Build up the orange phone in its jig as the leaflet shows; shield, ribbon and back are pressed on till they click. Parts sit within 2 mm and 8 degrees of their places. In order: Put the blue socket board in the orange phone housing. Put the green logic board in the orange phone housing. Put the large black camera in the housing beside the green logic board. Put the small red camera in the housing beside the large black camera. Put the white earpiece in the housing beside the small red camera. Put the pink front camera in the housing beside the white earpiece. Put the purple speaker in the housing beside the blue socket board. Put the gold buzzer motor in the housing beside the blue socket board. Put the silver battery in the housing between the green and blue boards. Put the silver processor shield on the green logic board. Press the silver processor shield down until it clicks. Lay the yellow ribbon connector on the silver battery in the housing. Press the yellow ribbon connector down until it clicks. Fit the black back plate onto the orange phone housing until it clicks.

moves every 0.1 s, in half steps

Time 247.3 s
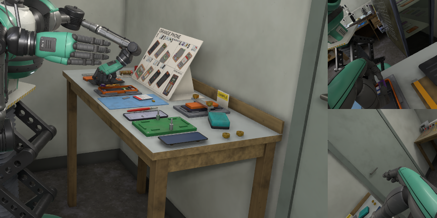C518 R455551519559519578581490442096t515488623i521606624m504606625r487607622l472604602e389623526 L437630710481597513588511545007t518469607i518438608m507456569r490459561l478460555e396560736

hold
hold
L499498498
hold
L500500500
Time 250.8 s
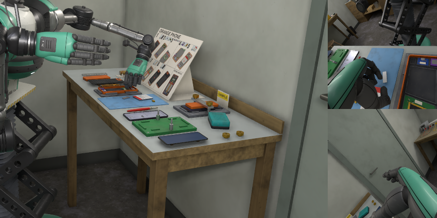C518 R455551519559519578581490442096t515488623i521606624m504606625r487607622l472604602e389623526 L469627698489599510533494594009t518470606i518436608m506456575r490460566l479461560e408559732

L556502477500462489500
L556504477501462491500
L556504477501464491500
L556504477501464491500
L554506478501464491500e514496492
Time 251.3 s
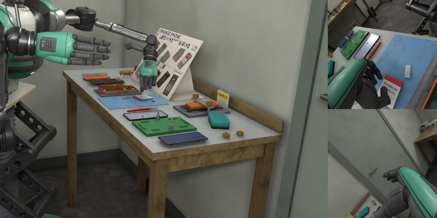C518 R455551519559519578581490442096t515488623i521606624m504606625r487607622l472604602e389623526 L485628691494600507498492600009t518470606i518436608m506456575r490460566l479461560e412560730

L554506478499462492500e514494492
L550508480498464490500
L544510482499470492500
L528506489500482494500
hold
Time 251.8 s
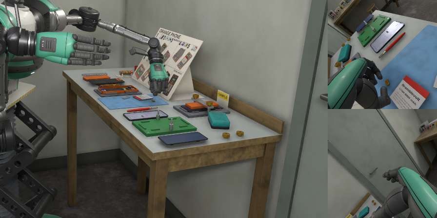C518 R455551519559519578581490442096t515488623i521606624m504606625r487607622l472604602e389623526 L497630686498600505471494595009t518470606i518436608m506456575r490460566l479461560e416560728

hold
hold
L500500500500500500500
L499502498
L497518493500498500500
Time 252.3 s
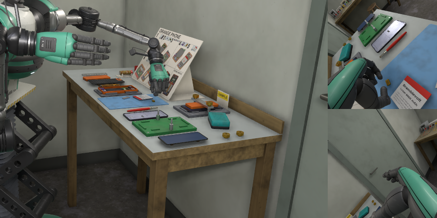C518 R455551519559519578581490442096t515488623i521606624m504606625r487607622l472604602e389623526 L497630686499600505470494595009t518470606i518436608m506456575r490460566l479461560e415560728

L494532485498498501500
L495536487498498501500
L498526494
L500516500
L500506500
